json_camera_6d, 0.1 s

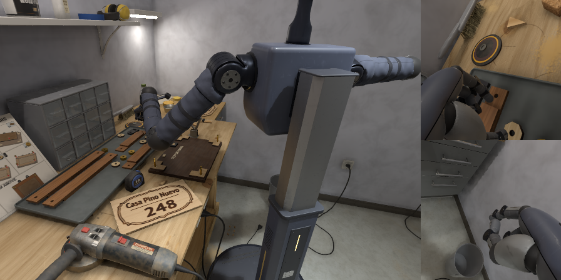R 557 -156 1369, -4 89 45, -46 -41 79, 0, tips 33 78 94, 29 109 122, 5 40 64, -10 38 59, -22 37 54. L -334 -78 1237, -4 90 44, 57 38 -73, 27, tips 15 -18 124, 15 -76 125, 7 -44 74, -10 -40 66, -21 -39 60. Base. Camera 586, 4 -89 -45
{"right": {"position": [0.557, -0.156, 1.369], "rotation": [-0.889, 0.175, -0.424, -0.457, -0.415, 0.787], "gripper": 0.000, "thumb": [0.033, 0.078, 0.094], "index": [0.029, 0.109, 0.122], "middle": [0.005, 0.040, 0.064], "ring": [-0.010, 0.038, 0.059], "little": [-0.022, 0.037, 0.054]}, "left": {"position": [-0.334, -0.078, 1.237], "rotation": [0.822, -0.224, 0.523, 0.568, 0.383, -0.729], "gripper": 0.027, "thumb": [0.015, -0.018, 0.124], "index": [0.015, -0.076, 0.125], "middle": [0.007, -0.044, 0.074], "ring": [-0.010, -0.040, 0.066], "little": [-0.021, -0.039, 0.060]}, "base": [0.000, 0.000, 0.000]}

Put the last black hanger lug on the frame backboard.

{"right": {"position": [0.557, -0.156, 1.369], "rotation": [-0.889, 0.175, -0.424, -0.457, -0.414, 0.787], "gripper": 0.000, "thumb": [0.033, 0.078, 0.095], "index": [0.029, 0.109, 0.122], "middle": [0.005, 0.041, 0.064], "ring": [-0.010, 0.038, 0.059], "little": [-0.022, 0.038, 0.055]}, "left": {"position": [-0.359, -0.085, 1.249], "rotation": [0.717, -0.286, 0.636, 0.697, 0.339, -0.632], "gripper": 0.026, "thumb": [0.015, -0.018, 0.124], "index": [0.015, -0.076, 0.125], "middle": [0.007, -0.044, 0.073], "ring": [-0.010, -0.040, 0.066], "little": [-0.021, -0.039, 0.060]}, "base": [0.000, 0.000, 0.000]}
